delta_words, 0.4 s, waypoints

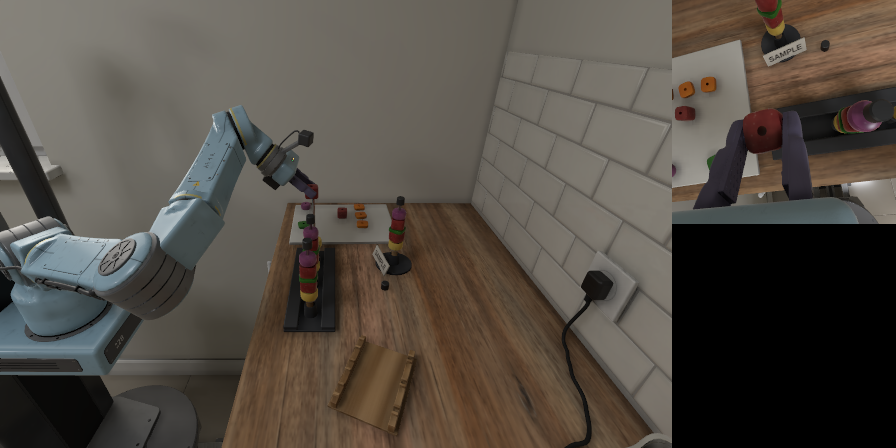R -55 301 660, 74 67 0, 0 0 -100, 28. Camera 503, 0 50 87, 100 -1 0

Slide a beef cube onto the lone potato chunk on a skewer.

R right 3 down 53 tipaway 0 close 5
